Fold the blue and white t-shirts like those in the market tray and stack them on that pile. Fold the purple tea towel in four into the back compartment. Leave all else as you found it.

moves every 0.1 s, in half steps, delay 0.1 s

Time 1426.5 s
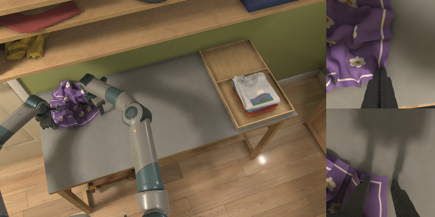C560 R400846446501600500563500422044e461759389 L343846421499600505527505404002e310761341

R502508496
hold
hold
hold
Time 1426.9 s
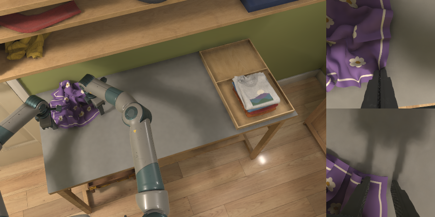C560 R400846446500600501563500422044e461759389 L343846421499600505527505404002e310761341

R502506496
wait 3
R502504496496498498500
R501504498496498498495
R500506500
R497506501498500499490
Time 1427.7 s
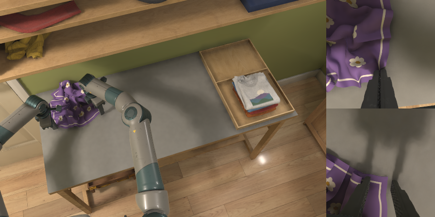C560 R400846446501600500563500422039e461760389 L343846421499600505527505404002e310761341

R497506501
R497506501498500499495
R496506503
R496506503500500500496
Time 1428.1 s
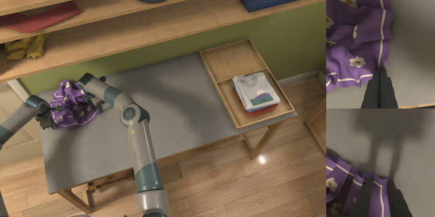C560 R399846447501600499563499422028e459761388 L343846421499600505527505404002e310761341

R495506504
R496506503500500500495
R495506504
R496506503500500500496
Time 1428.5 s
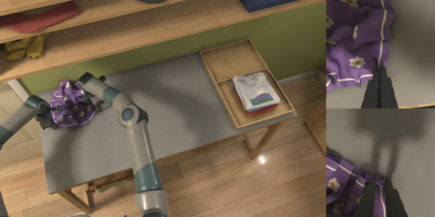C560 R399846448501600500563499422018e457762388 L343846421499600505527505404002e310761341

R495506504
hold
hold
R497506501500500500493
